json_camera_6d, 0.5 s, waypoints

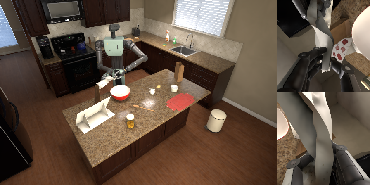R -473 -164 2178, -17 59 -79, -50 -74 -45, 1, tips 0 -21 143, 23 -4 145, 0 -2 146, -23 -3 145. L -315 -204 2122, -77 55 -33, 52 84 18, 1, tips 0 10 145, 23 -1 146, 0 -8 148, -23 0 145. Base. Camera 2303, 0 -81 -59
{"right": {"position": [-0.473, -0.164, 2.178], "rotation": [0.851, -0.319, -0.416, -0.498, -0.742, -0.449], "gripper": 0.001, "thumb": [0.000, -0.021, 0.143], "index": [0.023, -0.004, 0.145], "middle": [0.000, -0.002, 0.146], "ring": [-0.023, -0.003, 0.145]}, "left": {"position": [-0.315, -0.204, 2.122], "rotation": [-0.371, 0.032, 0.928, 0.520, 0.835, 0.179], "gripper": 0.001, "thumb": [0.000, 0.010, 0.145], "index": [0.023, -0.001, 0.146], "middle": [0.000, -0.008, 0.148], "ring": [-0.023, 0.000, 0.145]}, "base": [0.000, 0.000, 0.000]}

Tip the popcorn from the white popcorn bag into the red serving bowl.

{"right": {"position": [-0.480, -0.161, 2.182], "rotation": [0.949, -0.104, -0.298, -0.257, -0.802, -0.539], "gripper": 0.000, "thumb": [0.000, -0.012, 0.140], "index": [0.023, -0.008, 0.143], "middle": [0.000, -0.009, 0.143], "ring": [-0.023, -0.007, 0.143]}, "left": {"position": [-0.320, -0.181, 2.144], "rotation": [-0.391, 0.066, 0.918, 0.651, 0.725, 0.225], "gripper": 0.001, "thumb": [0.000, 0.000, 0.141], "index": [0.023, 0.001, 0.145], "middle": [0.000, 0.001, 0.145], "ring": [-0.023, 0.000, 0.145]}, "base": [0.000, 0.000, 0.001]}
